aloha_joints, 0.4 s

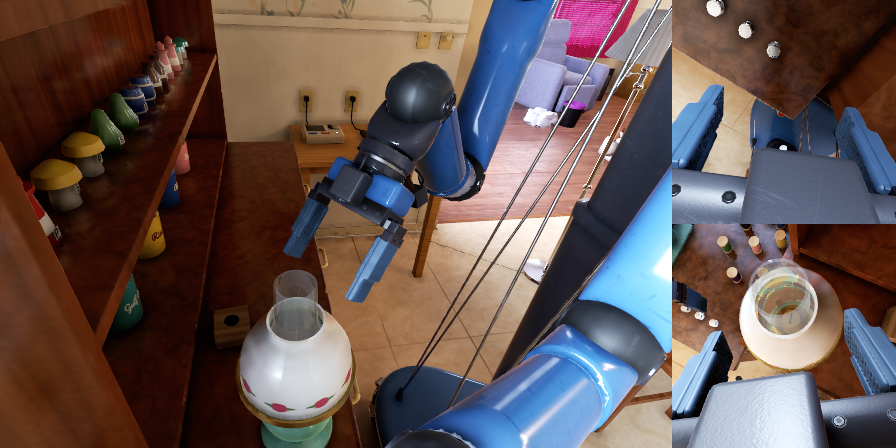R joints -44 19 116 -5 -96 6, 486 150 299, 52 37 -77, 58 -81 0, 94. L joints 26 11 98 0 -109 0, 459 398 103, 0 0 -100, 43 -90 0, 94. Torso joints 801. Base. Camera 547 471 586, -18 -80 -57, -98 18 6
[0.447, 0.198, 1.710, -0.002, -1.905, -0.001, 1.00, -0.772, 0.335, 2.017, -0.095, -1.667, 0.111, 1.00, 0.801, 0.000, 0.000, 0.000]

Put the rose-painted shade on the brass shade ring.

[0.447, 0.199, 1.708, -0.002, -1.905, -0.001, 1.00, -0.756, 0.257, 2.297, -0.016, -1.811, 0.016, 1.00, 0.800, 0.000, 0.000, 0.000]
